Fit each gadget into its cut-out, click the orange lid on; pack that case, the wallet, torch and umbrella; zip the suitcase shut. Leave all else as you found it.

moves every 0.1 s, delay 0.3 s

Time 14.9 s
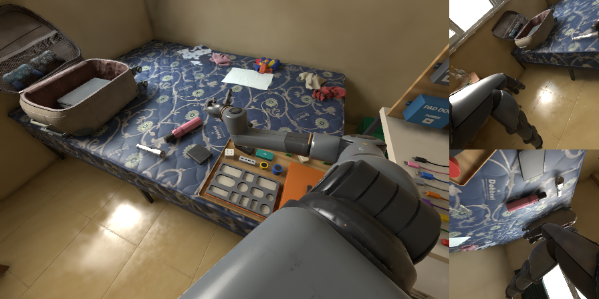C550 R502610420512493599422561513096t517487622i529606623m506607625r487540567e586583322 L358596240500600500562500422096t517513622i529394623m506393625r482393621e418592157 E462550

R584512503482538515500
R574510495482536516500e504489501
R563508488483533517500e504488502
R552506483484530517500e505489500
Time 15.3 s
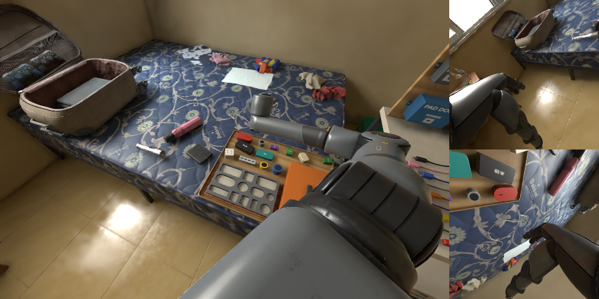C550 R556623428570535562431555547096t517487622i529606623m506607625r487540567e592577319 L358596240500600500562500422096t517513622i529394623m506393625r482393621e418592157 E462550

R541504480485528518500e504490500
R531501479486526518500e503491501
R522499479487522518500e503492502
R514497480487520517500e502492501
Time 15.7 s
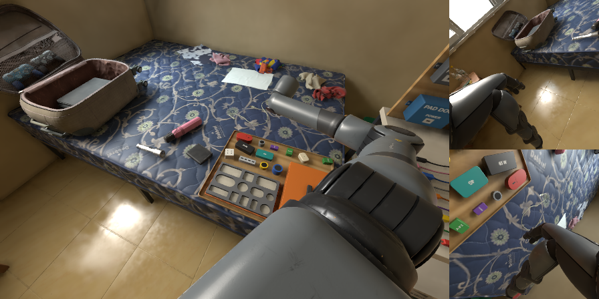C550 R580628422577561519442554562096t517487622i529606623m506607625r487540567e594574319 L358596240500600500562500422096t517513622i529394623m506393625r482393621e418592157 E462550

R509494481488517517500e502492502
R504492483490515516500e503492500
R501491485491513515500e502494501
R499490488492511514500e501494501
